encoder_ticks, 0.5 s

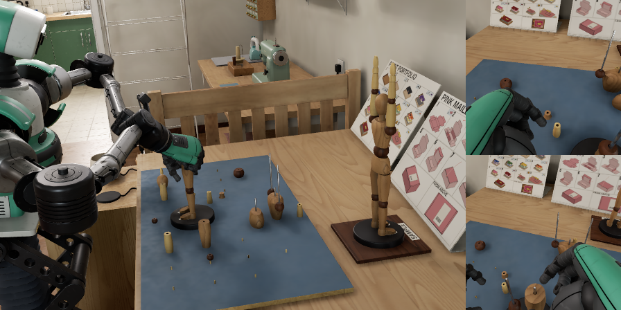R joints 85 58 -81 134 -129 56 -83, 438 -24 185, 0 57 -82, 100 -1 -1, 22, tips 15 21 124, 15 73 126, 7 44 74, -10 40 66, -21 39 59. L joints 101 61 -116 140 23 -66 140, 437 103 107, 28 -50 -82, -87 -48 0, 26, tips 15 -18 125, 15 -76 126, 6 -43 74, -10 -40 66, -21 -39 59. Torso joints 255. Base. Camera 385 -1270 679, 13 92 -36, 98 -16 -7
3013,2711,1121,3567,579,2690,1101,22,15,21,124,15,73,126,7,44,74,-10,40,66,-21,39,59,3199,2748,727,3644,2305,1292,3641,26,15,-18,125,15,-76,126,6,-43,74,-10,-40,66,-21,-39,59,255,0,0,2048

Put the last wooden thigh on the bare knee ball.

3090,2645,1159,3560,599,2892,1230,51,15,-1,124,15,94,126,6,44,74,-10,40,66,-21,39,59,3075,2493,775,3657,2258,1016,3820,27,15,-18,125,15,-76,126,6,-43,75,-10,-40,66,-21,-39,59,255,0,0,2048
